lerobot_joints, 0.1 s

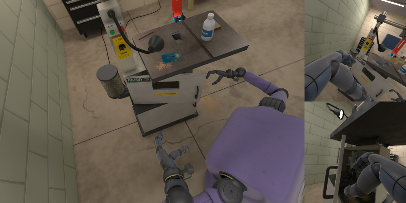R joints 7 54 28 118 109 -36 -11, 586 -363 713, 39 69 -60, 83 2 56, 52, tips 17 7 106, 26 74 106, 7 74 106. L joints 124 63 -14 113 108 -97 97, 462 275 1096, 14 -88 -46, -98 -17 3, 83, tips 17 11 104, 26 -92 107, 7 -92 107. Torso joints 11. Camera 340 440 1707, 41 -35 -84, -77 -62 -11
{"right_j1.pos": 6.5, "right_j2.pos": 54.4, "right_j3.pos": 28.0, "right_j4.pos": 118.4, "right_j5.pos": 109.1, "right_j6.pos": -35.9, "right_j7.pos": -10.9, "right_grip.pos": 62, "right_thumb_x.pos": 16.6, "right_thumb_y.pos": 6.7, "right_thumb_z.pos": 105.7, "right_index_x.pos": 26.3, "right_index_y.pos": 73.8, "right_index_z.pos": 106.4, "right_middle_x.pos": 7.2, "right_middle_y.pos": 73.8, "right_middle_z.pos": 106.4, "left_j1.pos": 123.6, "left_j2.pos": 62.8, "left_j3.pos": -14.0, "left_j4.pos": 113.5, "left_j5.pos": 107.5, "left_j6.pos": -96.8, "left_j7.pos": 97.3, "left_grip.pos": 100, "left_thumb_x.pos": 16.7, "left_thumb_y.pos": 10.8, "left_thumb_z.pos": 104.2, "left_index_x.pos": 26.3, "left_index_y.pos": -91.8, "left_index_z.pos": 106.6, "left_middle_x.pos": 7.2, "left_middle_y.pos": -91.8, "left_middle_z.pos": 106.6, "t1.pos": 11.4}

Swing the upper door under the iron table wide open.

{"right_j1.pos": 19.6, "right_j2.pos": 53.4, "right_j3.pos": 12.7, "right_j4.pos": 110.0, "right_j5.pos": 109.9, "right_j6.pos": -35.4, "right_j7.pos": -19.1, "right_grip.pos": 63, "right_thumb_x.pos": 16.8, "right_thumb_y.pos": 6.4, "right_thumb_z.pos": 105.7, "right_index_x.pos": 26.3, "right_index_y.pos": 74.0, "right_index_z.pos": 106.4, "right_middle_x.pos": 7.2, "right_middle_y.pos": 74.0, "right_middle_z.pos": 106.4, "left_j1.pos": 123.6, "left_j2.pos": 62.8, "left_j3.pos": -14.0, "left_j4.pos": 113.5, "left_j5.pos": 107.6, "left_j6.pos": -96.8, "left_j7.pos": 97.3, "left_grip.pos": 100, "left_thumb_x.pos": 16.7, "left_thumb_y.pos": 10.8, "left_thumb_z.pos": 104.2, "left_index_x.pos": 26.3, "left_index_y.pos": -91.7, "left_index_z.pos": 106.6, "left_middle_x.pos": 7.2, "left_middle_y.pos": -91.7, "left_middle_z.pos": 106.6, "t1.pos": 11.4}
